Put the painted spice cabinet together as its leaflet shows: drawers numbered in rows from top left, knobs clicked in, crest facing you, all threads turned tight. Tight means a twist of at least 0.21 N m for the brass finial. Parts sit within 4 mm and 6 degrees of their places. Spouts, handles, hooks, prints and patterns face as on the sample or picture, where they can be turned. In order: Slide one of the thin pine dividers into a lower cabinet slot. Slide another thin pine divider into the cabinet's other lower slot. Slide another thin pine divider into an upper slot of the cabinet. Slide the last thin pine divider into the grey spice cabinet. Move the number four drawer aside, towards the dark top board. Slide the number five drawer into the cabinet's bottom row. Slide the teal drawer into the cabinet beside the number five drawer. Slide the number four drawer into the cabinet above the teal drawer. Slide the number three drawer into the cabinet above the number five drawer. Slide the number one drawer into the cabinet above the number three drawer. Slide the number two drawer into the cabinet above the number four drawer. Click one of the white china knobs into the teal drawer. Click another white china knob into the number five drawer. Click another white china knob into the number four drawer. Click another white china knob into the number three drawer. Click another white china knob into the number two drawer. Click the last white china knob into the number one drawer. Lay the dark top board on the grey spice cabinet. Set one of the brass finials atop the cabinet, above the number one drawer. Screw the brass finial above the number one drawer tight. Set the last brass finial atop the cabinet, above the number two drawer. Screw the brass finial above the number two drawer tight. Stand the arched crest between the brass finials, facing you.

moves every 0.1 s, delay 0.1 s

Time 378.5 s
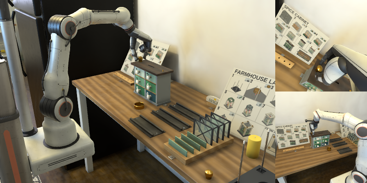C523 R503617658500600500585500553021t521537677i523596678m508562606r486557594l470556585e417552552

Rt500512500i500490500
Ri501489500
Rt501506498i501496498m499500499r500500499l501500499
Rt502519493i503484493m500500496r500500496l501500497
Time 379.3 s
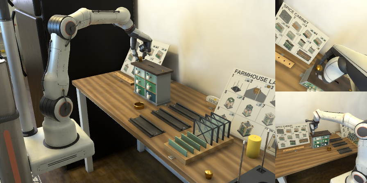C523 R503617658500600500585500553009t523545676i526588677m508562600r486557589l470556580e417552552

Rm501500496r500501496l501501497
Rt503534487m500500496r500501496l500501497
Rt505534487m500500496r500501496l500501497
R501498498501501500500t506534487m500500496r499501496l500501497
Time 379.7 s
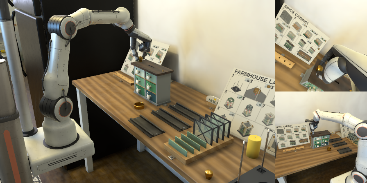C523 R503617658500600500585500553009t520545676i522589677m509562595r486558585l470557577e417552552

R501497499501506500500m500501496l500501497
R501497499500511500500r499502498
R501498498500514500500m500502498r500502498
R501498498500515500500
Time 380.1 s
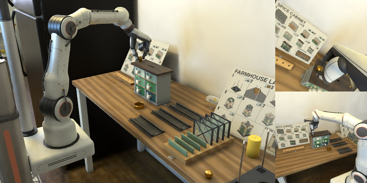C523 R503617659500600500590500544010t518545676i522588677m509563590r486559580l469559573e417552553

R501498498500515500500
R501498497499514500500
R501498497499515500500t512534487r499501499
R501498497499514500500
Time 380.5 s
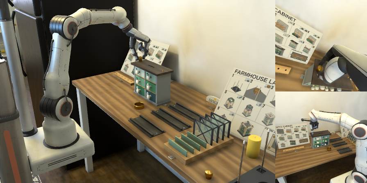C523 R503617659500600501597500525010t516545676i522588677m509564589r486560580l469559572e418553556

R501498497499511500500
R501498497499508500500
R501498497500506500500t513535487i505470488
R501498497500506500500
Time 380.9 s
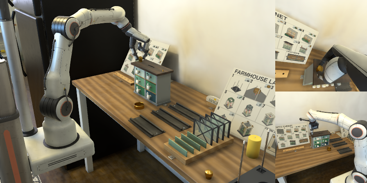C523 R503617659500600501599500511010t516545676i523588677m509564589r485561579l469559572e419554559

R500498497499506500500
R500498497499506500500
R501498497500506500500t514535487
R501498497500506500500
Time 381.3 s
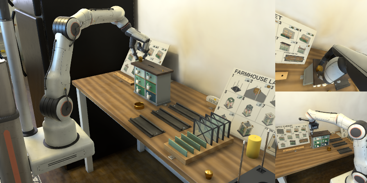C523 R503617659500600500600500504010t516545676i524588677m509564589r485561579l469559572e419555561

R501498497500506500500
R500498497499506500500t515535486i503471488
R500498497499506500500
R501498497500507500500t516535486
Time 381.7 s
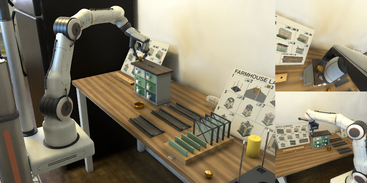C523 R503617659500600500600500497010t516545676i524588677m509564589r485561579l469559572e420555563

R501498497500510500500
R500498497500512500500
R500498497499511500500
R500498497499508500500t517536487
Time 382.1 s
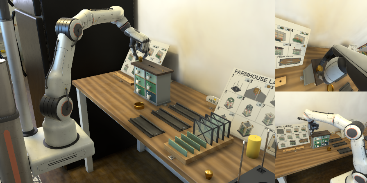C523 R503617659500600501599500485010t517545676i523588677m509564589r485561579l469559572e421557566

R500498497500507500500
R501498497500506500500
R500499498500499500500
hold
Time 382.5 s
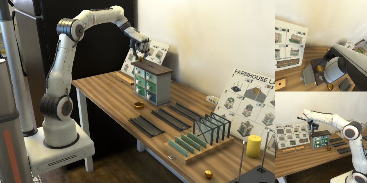C523 R503617659500600500598500478010t517544676i523588677m509564589r485561579l469559572e422558568

Rt518536486i504472489
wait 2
Rt513528491i502478492
R500499499t504510498i500492498
Rt500499500i500501500l500500501
Ri500501500l500500501
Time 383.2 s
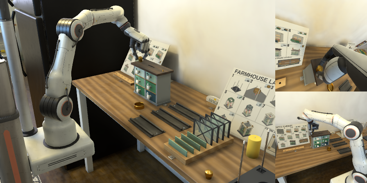C523 R503617659500600501598500481012t517543676i523588677m509564589r485561579l469559572e421557567

Rt501499500i500502500l501500500
Rt501498500i500502500l501500500
Rt502495500i500505500m500499502r500499502l501499501
Rt503494500i499506500m500499508l500500504
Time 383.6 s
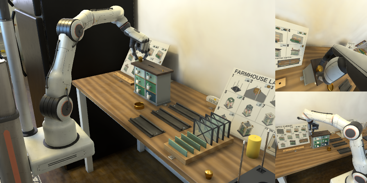C523 R503617659500600500598500480015t517541676i523591677m509564589r485561579l469559573e421558568

Rt503496500m500499508r500498508l501498504
Ri499501501m500500509r500498506l502496505
Rt501500501m500500504r500499504l501498507
Rm500500503r501498505l501499505
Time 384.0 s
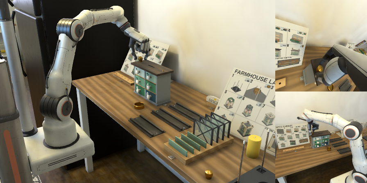C523 R503617659500600500598500480023t520536676i522597678m509563599r486558587l470555578e421558568

Rt501501500m499500503l500501504
Rr500499504l501500503
Ri499500500m500500503r500500503
R499496498t500498500i499502500r500501502
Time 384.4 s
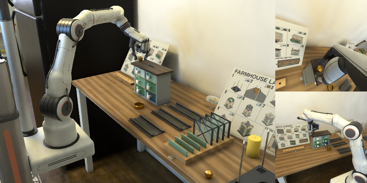C523 R503617659500600500598500480021t521537676i522596678m509563603r486556592l470556584e421558568

R499486498m500500502
R500476496m500499502
R504476483
R508483468499499502500
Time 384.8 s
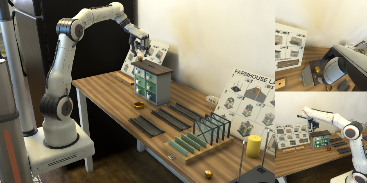C523 R503611658501600501598500480024t521535676i521598678m509562605r486557593l470555585e421558568

R511493455
R513499449499499502500
R514502446498499503500
R514503445498499503500
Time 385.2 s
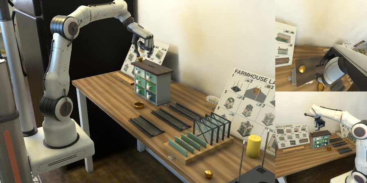C523 R508609638497600499598503482024t521535676i521598678m509562606r486557593l470555585e419553556

R514503445498499502500
R514502446498499501500
R514503447498499501500
R513505448498499502500
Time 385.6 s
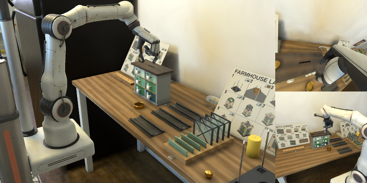C523 R514610615494600497599506484024t521535676i521598678m509562606r486557593l470555585e413550543

R513506448499499501500
R514507447499499500500
R514509446499498500500
R514511448499498500500
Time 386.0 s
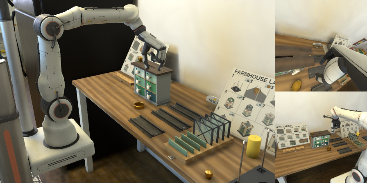C523 R520614592491600496599508486024t521535676i521598678m509562606r486557593l470555585e407549535

R514513448500498499500
R514514448
R514515449500498498500
R514515450
